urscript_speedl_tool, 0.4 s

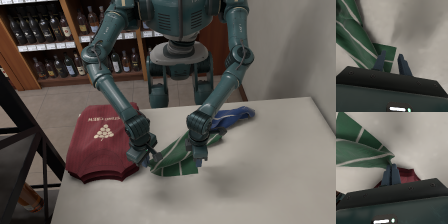R -130 791 481, 0 100 1, -55 0 -84, 3. L 62 802 497, 0 100 0, 5 0 -100, 34. Base. Camera 1678, -4 73 68, 100 6 0

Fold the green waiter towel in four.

speedl(in_tool([0.000, 0.000, 0.000, 0.00, 0.00, 0.00]), a=5) # right
rq_move(255) # right
speedl(in_tool([-0.025, 0.009, 0.106, 0.00, 0.00, 0.00]), a=5) # left
rq_move(176) # left
set_base([0.000, 0.000, 0.000])
